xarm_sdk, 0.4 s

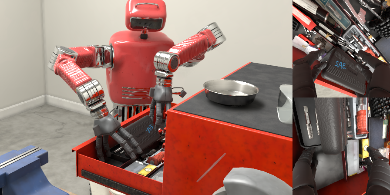R 767 -228 49, 18 40 -90, 70 59 40, 126, tips 22 -74 147, 18 74 147, -18 74 147, -18 -74 147. L 637 -58 100, 10 -10 -99, 99 -6 11, 84, tips 18 50 146, 18 -50 147, -18 -46 146, -18 49 147. Camera 1943 -449 658, -92 24 -32, 24 97 4
right.set_servo_cartesian([766.7, -228.3, 48.9, 156.0, -10.1, 134.8])
right.set_gripper_position(850)
right.move_thumb(21.5, -74.1, 146.7)
right.move_index(18.4, 73.7, 146.7)
right.move_middle(-18.4, 73.7, 146.7)
right.move_ring(-18.4, -73.7, 146.7)
left.set_servo_cartesian([637.3, -58.1, 99.6, 173.9, 5.5, 86.1])
left.set_gripper_position(567)
left.move_thumb(18.4, 50.3, 146.2)
left.move_index(18.4, -49.8, 146.6)
left.move_middle(-18.4, -45.8, 145.8)
left.move_ring(-18.4, 48.9, 146.5)

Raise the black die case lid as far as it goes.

right.set_servo_cartesian([765.7, -225.9, 47.0, 156.4, -12.1, 132.7])
right.move_thumb(30.2, -82.2, 142.0)
right.move_index(18.4, 73.6, 146.7)
right.move_middle(-18.4, 73.6, 146.7)
left.set_servo_cartesian([664.9, -28.9, 107.1, 169.9, 1.8, 87.4])
left.set_gripper_position(570)
left.move_index(18.4, -49.4, 146.8)
left.move_middle(-18.4, -14.0, 141.7)
left.move_ring(-18.4, 50.3, 146.5)
